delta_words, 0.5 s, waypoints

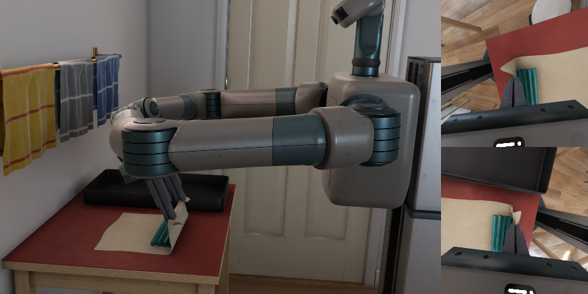R -98 459 1321, 41 91 -4, 91 -41 -10, 2. L -113 458 1178, 41 91 -4, -91 41 10, 2. Base. Camera 539, 1 23 97, 100 -3 0

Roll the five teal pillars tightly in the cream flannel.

R left 3 up 1 away 1 tipright 1 close 2 L left 4 up 1 tipright 1 open 3 B500500500
